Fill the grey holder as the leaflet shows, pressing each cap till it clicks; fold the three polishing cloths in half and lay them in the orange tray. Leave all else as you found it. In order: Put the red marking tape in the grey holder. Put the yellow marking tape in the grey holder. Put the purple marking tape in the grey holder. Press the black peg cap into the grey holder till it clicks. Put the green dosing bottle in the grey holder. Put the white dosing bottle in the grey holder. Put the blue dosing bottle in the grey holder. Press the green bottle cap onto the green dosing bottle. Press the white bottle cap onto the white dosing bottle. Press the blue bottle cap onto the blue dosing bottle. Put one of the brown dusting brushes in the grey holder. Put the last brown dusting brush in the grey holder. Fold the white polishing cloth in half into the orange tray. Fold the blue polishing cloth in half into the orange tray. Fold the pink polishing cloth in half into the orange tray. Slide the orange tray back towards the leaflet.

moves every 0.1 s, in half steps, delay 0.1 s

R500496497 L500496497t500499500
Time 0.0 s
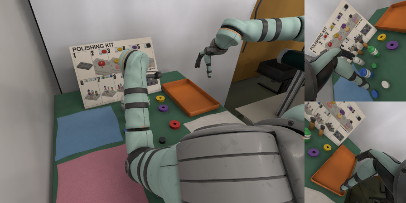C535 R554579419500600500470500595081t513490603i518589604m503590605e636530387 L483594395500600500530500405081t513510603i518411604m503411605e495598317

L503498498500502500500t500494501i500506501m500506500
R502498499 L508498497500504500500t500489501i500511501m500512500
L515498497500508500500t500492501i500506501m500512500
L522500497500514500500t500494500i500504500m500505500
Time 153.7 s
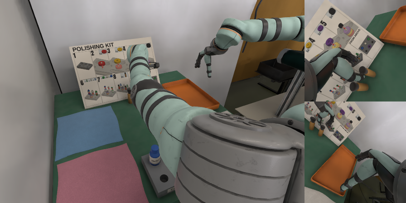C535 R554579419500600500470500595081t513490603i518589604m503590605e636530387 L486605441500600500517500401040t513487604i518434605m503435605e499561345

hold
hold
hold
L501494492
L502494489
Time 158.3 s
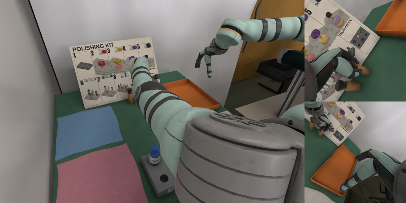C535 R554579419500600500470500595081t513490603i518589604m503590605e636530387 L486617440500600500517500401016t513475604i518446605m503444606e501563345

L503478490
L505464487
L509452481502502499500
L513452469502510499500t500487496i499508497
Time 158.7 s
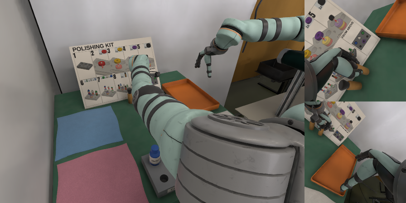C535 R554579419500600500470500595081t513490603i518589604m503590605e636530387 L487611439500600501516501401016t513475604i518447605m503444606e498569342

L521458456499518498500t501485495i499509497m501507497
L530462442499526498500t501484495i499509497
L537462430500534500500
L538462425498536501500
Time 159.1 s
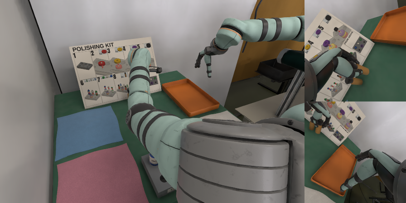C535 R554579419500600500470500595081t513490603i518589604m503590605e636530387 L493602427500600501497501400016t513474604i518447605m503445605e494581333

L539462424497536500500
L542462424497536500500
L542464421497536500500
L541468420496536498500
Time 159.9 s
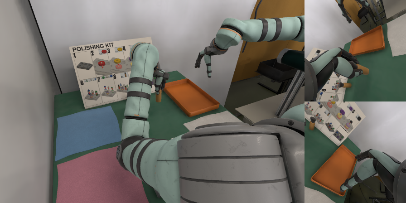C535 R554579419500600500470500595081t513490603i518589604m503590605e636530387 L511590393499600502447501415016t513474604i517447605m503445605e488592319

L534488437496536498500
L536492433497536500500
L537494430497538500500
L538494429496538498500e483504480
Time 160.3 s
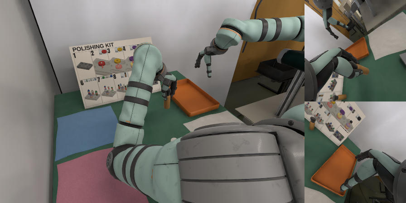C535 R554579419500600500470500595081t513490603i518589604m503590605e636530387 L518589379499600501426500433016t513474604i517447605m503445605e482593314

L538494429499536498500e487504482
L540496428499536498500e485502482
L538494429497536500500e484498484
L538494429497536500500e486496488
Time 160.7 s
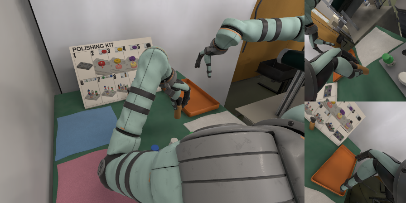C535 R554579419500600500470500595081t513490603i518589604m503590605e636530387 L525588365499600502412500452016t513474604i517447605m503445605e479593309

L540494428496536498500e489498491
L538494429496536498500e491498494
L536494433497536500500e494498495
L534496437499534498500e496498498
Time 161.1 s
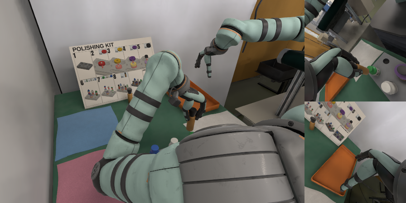C535 R554579419500600500470500595081t513490603i518589604m503590605e636530387 L535587348499600501402500481016t513474604i517447605m503445605e477593307

L531498444499530498500e499500498
L525506456497526500500e505506497
L520516466497520500500e510516490
L514532475t500487496i500507498e517530476
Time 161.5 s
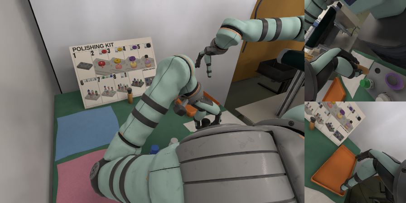C535 R554579419500600500470500595081t513490603i518589604m503590605e636530387 L540590338500600501400500500016t513474604i517447605m503445605e478595305

L508544484t500489497i500506498m500506498e522538462
L504546492e526538460
L502542496t500487496i499507498e525532463
L500536497t500485496i499508498m501507498e523526469
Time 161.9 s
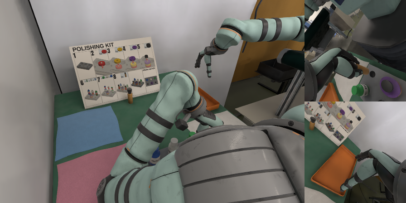C535 R554579419500600500470500595081t513490603i518589604m503590605e636530387 L541600336500600500400500501016t513475604i518447605m503445605e483603297

L502530499t501484494m501507497e522522475
L502522499t501486496i500507498
L500516497t501489497i500506498m500506498
L500512497
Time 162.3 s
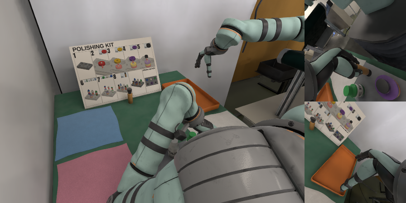C535 R554579419500600500470500595081t513490603i518589604m503590605e636530387 L541605336500600500400500501016t512474604i518447605m503445605e487607292

L503506498
Lm501506498
L502498499
hold
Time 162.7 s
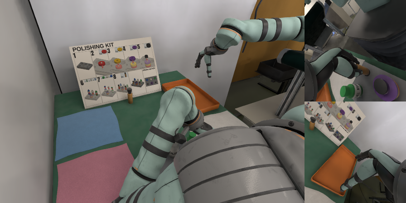C535 R554579419500600500470500595081t513490603i518589604m503590605e636530387 L541607336500600500400500501016t512475605i518447605m503445605e487607291

hold
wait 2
L500498500
L500498503
L500498503
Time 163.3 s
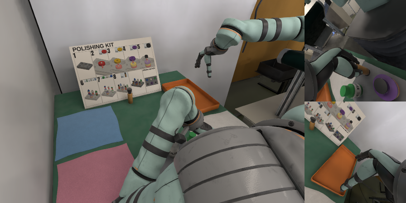C535 R554579419500600500470500595081t513490603i518589604m503590605e636530387 L541607337500600500400500501016t512475605i518447605m503445605e487607291

hold
L502498499
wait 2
L502498499
L502500499
L503502498502500499500
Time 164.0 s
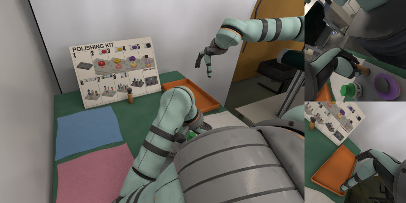C535 R554579419500600500470500595081t513490603i518589604m503590605e636530387 L541608337500600500400500501016t512475605i518447605m503445605e488607291

L503504498
L503502498503500500500
L503500498
hold
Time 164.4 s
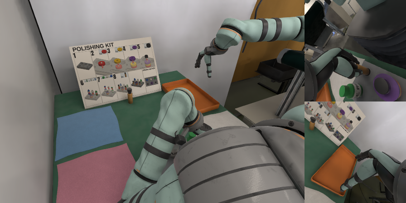C535 R554579419500600500470500595081t513490603i518589604m503590605e636530387 L542609337500600502400500501016t512475605i518447605m503445605e489609290

L502498499
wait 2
L502498499
hold
L502500499
L502502499
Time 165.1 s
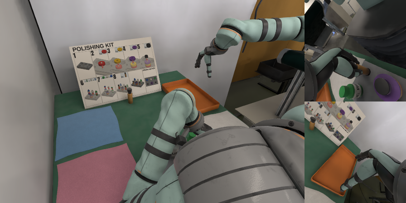C535 R554579419500600500470500595081t513490603i518589604m503590605e636530387 L542609337500600502400500501016t512475605i518447605m503445605e490609290

L502504499
L500504497
L500506497
L502508499t502488497e516508491
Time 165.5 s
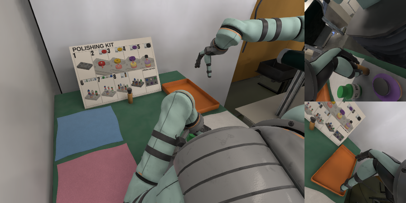C535 R554579419500600500470500595081t513490603i518589604m503590605e636530387 L542611337500600502400500501016t512475605i518447605m504445605e491610288

L502510499
L502510499
L502510499
L500510497
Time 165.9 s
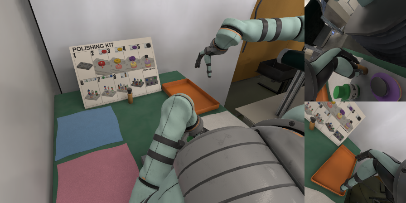C535 R554579419500600500470500595081t513490603i518589604m503590605e636530387 L542614337500600502400500501016t513475605i518447605m504445605e494611286

L500508497
L502504499
hold
L502500499
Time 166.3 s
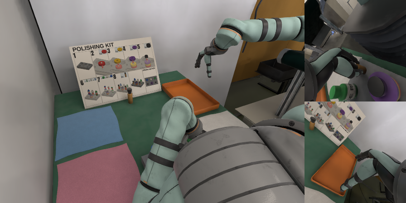C535 R554579419500600500470500595081t513490603i518589604m503590605e636530387 L542615337500600502400500501016t514475605i518447605m504445605e495612285

hold
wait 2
Lt500494499i500503500m500503499
Lt499500500i500501500m500501500
Lt500501500i500499500m500499500
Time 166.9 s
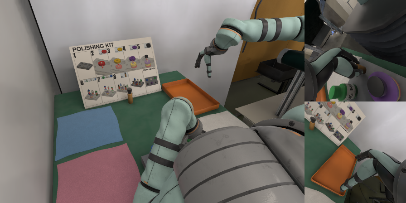C535 R554579419500600500470500595081t513490603i518589604m503590605e636530387 L542616337500600502400500501018t513476605i518447605m503445606e495612285

Lt500501500i500498500m500498500
Lt500501500i500497500m500497500
Lt500502500i500497500m500497500
Lt500508500i500492500m500492500
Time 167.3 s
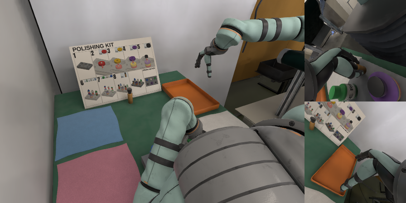C535 R554579419500600500470500595081t513490603i518589604m503590605e636530387 L542616337500600502400500501022t513478605i518445605m503442606e495612285

Lt500508500i500492500
hold
hold
Li499498500
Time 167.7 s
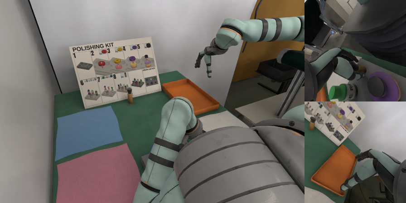C535 R554579419500600500470500595081t513490603i518589604m503590605e636530387 L542616337500600502400500501037t513486605i518436605m503435606e495612284

hold
Lt500500499
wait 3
L499490498
L499478498
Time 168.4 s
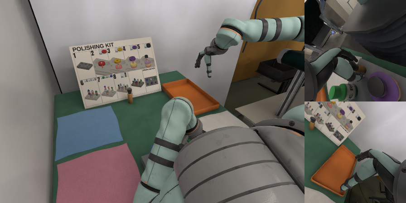C535 R554579419500600500470500595081t513490603i518589604m503590605e636530387 L542615337500600502400500501038t513486604i517435605m503435606e494612285

L502464499
L502450499e470478541
L500432497e460466555
L498422501e453454562
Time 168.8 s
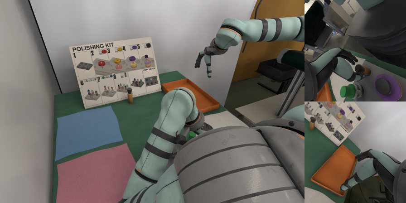C535 R554579419500600500470500595081t513490603i518589604m503590605e636530387 L542604337500600502400500501038t513486604i517435605m503435606e487606294

L488430514499492498500e459454553
L476448529499484498500
L465470544499474498500
L456488555500466500500e493492505
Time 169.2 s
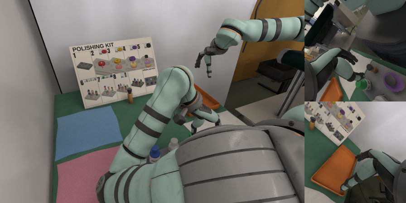C535 R554579419500600500470500595081t513490603i518589604m503590605e636530387 L535593345501600501401501486038t513486604i517435605m503435606e479598302

L452496561500464500500e501500502
L452496561500464500500e503500505
L452496561500464500500e504498509
L450496562501464502500e508498511
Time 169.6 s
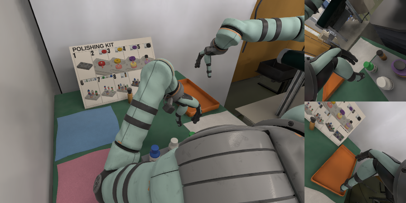C535 R554579419500600500470500595081t513490603i518589604m503590605e636530387 L524592359501600500409501459038t513486604i517435605m503435606e479597303

L450498562501464502500e510498515
L453498562501464502500e513498518
L455498561501464502500e513498522
L452498561501464502500e516498523
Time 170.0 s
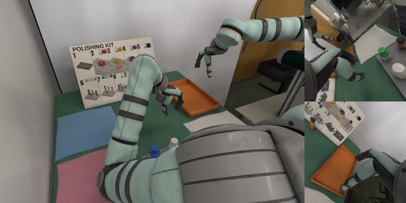C535 R554579419500600500470500595081t513490603i518589604m503590605e636530387 L514592373501600500423501436038t513486604i517435605m503435606e481596307

L454498559501464502500e518498526
L455500561501464502500e522496528
L453502565501462502500e525494532
L452504568501462502500e524492534
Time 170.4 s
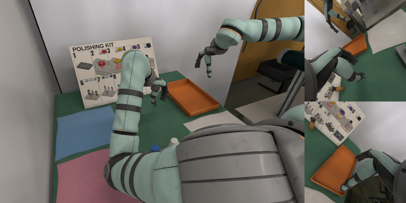C535 R554579419500600500470500595081t513490603i518589604m503590605e636530387 L504593386501600499441500420038t513486604i517435605m503435606e484595313

L453504569501464502500e524488537
L455506571501464502500
L455508571502464503500
L453508569502464503500
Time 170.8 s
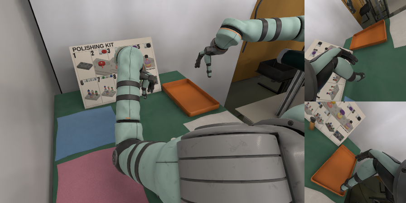C535 R554579419500600500470500595081t513490603i518589604m503590605e636530387 L492595404502600499468500405038t513486604i517435605m503435606e488591321

L455508568502464503500
L457508567502464503500
L459508563502466503500
L461506559502470503500
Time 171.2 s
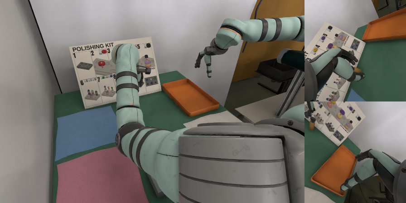C535 R554579419500600500470500595081t513490603i518589604m503590605e636530387 L482597419501600499493500400038t513486604i517435605m503435606e489583329

L465506551501472502500
L472506544501474502500
L478506535502480503500
L483508524502484503500
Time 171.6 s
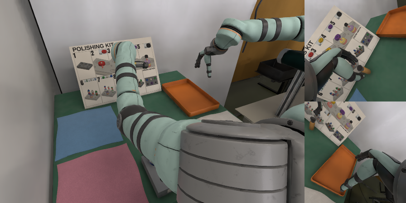C535 R554579419500600500470500595081t513490603i518589604m503590605e636530387 L476598429501600500510500401038t513486604i517435605m503435606e490574336

L487516519501490502500
L491522519501494502500
L495522513
L497518507501498502500
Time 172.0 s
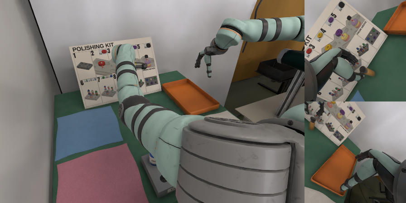C535 R554579419500600500470500595081t513490603i518589604m503590605e636530387 L474603433501600500515500401038t513486604i517435605m503435606e491569338

L497514502
L500506500500498500500
L502500499
hold
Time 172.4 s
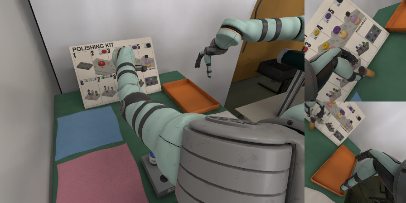C535 R554579419500600500470500595081t513490603i518589604m503590605e636530387 L473605434501600500516500401038t513486604i517435605m503435606e491568339

hold
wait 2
L504496495
L503496493
hold
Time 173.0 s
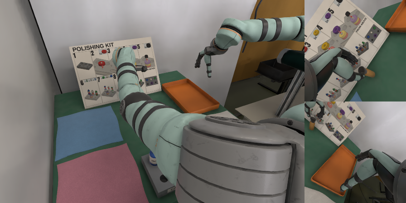C535 R554579419500600500470500595081t513490603i518589604m503590605e636530387 L473605434501600500516500401038t513486604i517435605m503435606e491569339

hold
hold
L502502496
L502512496
L502522496
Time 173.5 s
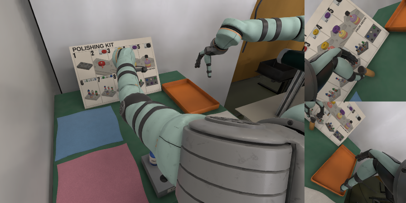C535 R554579419500600500470500595081t513490603i518589604m503590605e636530387 L473607433501600500516500401038t513486604i517435605m503435606e492569339

L502530496501500502500
L501530494
L501526494
L501520494
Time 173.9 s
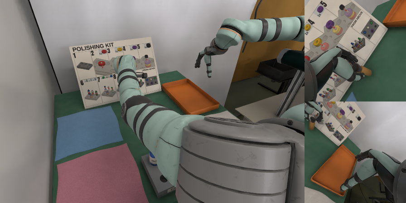C535 R554579419500600500470500595081t513490603i518589604m503590605e636530387 L473614433500600500516500401038t513486604i517435605m503435606e492571338

L502514496
L502508496
L501502494
hold
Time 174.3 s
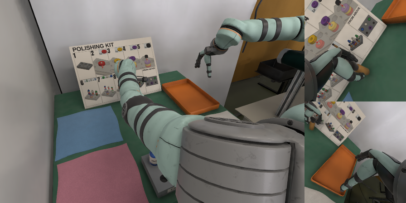C535 R554579419500600500470500595081t513490603i518589604m503590605e636530387 L473617433500600500516500401038t513486604i517435605m503435606e493571338

L502496496
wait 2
Lt500498500i500503500m500504499
Lt500496500i500505500m500506499
Li500505500m500505500
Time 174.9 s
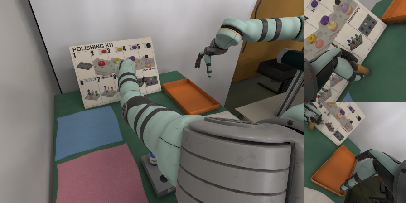C535 R554579419500600500470500595081t513490603i518589604m503590605e636530387 L473617433500600500516500401032t513483604i517439605m503439605e493571338

Lt499496500i500505500m500505500
Lt499497500i500505500m500504500
Lt500497500i500505500m500505500
Lt500497500i500505500m500505500
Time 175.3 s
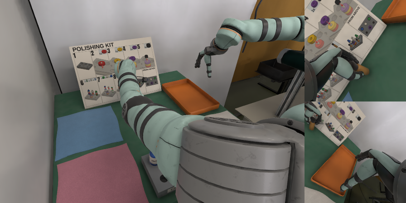C535 R554579419500600500470500595081t513490603i518589604m503590605e636530387 L473617433500600500516500401023t513480604i517444605m503444605e493571338

Lt500496500i500505500m500505500
Lt500496500i500505500m500505500
Lt500501500m500499500
Lt500494499i500504499m500502499
